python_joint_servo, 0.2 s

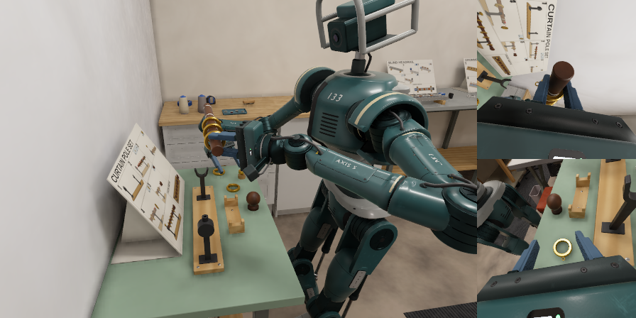R joints 31 38 -26 93 -78 101 -74, 399 -162 90, -34 73 -59, 93 37 -7, 71. L joints 67 79 -66 136 21 -21 -20, 472 170 330, 80 -59 -8, 11 0 99, 27. Torso joints 477. Base. Camera 518 833 605, -14 -89 -43, -99 16 -1
right.servo_j([0.539, 0.668, -0.452, 1.623, -1.367, 1.755, -1.292])
right.gripper.move(0.071)
left.servo_j([1.162, 1.386, -1.151, 2.380, 0.375, -0.370, -0.347])
left.gripper.move(0.027)
torso.move(0.477)
base.move(0.000, 0.000, 0.000)

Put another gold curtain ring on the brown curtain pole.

right.servo_j([0.560, 0.682, -0.502, 1.636, -1.413, 1.748, -1.374])
left.servo_j([1.153, 1.386, -1.144, 2.380, 0.361, -0.367, -0.329])
left.gripper.move(0.000)
